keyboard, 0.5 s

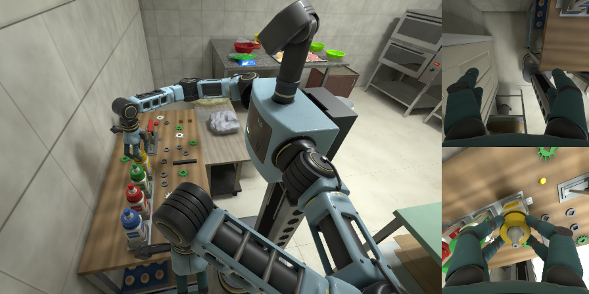R -325 614 630, 0 100 0, 18 0 98, 31, tips 19 -24 130, 19 22 130, -19 24 131, -19 -23 131. L -41 489 155, 0 100 0, -18 0 98, 112, tips 19 66 131, 19 -66 131, -19 -66 131, -19 66 131. Base. Camera 1628, 3 66 75, 100 -5 0

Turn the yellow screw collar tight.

R> w1 z7 thumb 0 -13 2 index 0 16 4 middle 0 19 4 ring 0 -18 4
